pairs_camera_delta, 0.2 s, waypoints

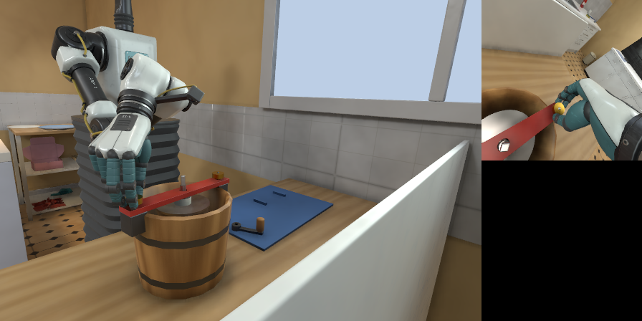R -180 60 442, -4 97 23, -5 23 -97, 19, tips 16 29 125, 24 64 126, 6 62 124, -10 43 56, -22 42 51. Base. Camera 366, 4 -97 -23

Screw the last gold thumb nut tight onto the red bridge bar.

position x=+1 y=+0 z=+0 rotation rx=-0.1 ry=+4.4 rz=+0.9 grip=-15 thumb thumb_x=+7 thumb_y=+33 thumb_z=-14 index index_x=-3 index_y=-19 index_z=-7 middle middle_x=-1 middle_y=-12 middle_z=-6 ring ring_x=+0 ring_y=+0 ring_z=-1 little little_x=+1 little_y=-1 little_z=+0 | base forward=+0 left=+0 turn_left=+0.0
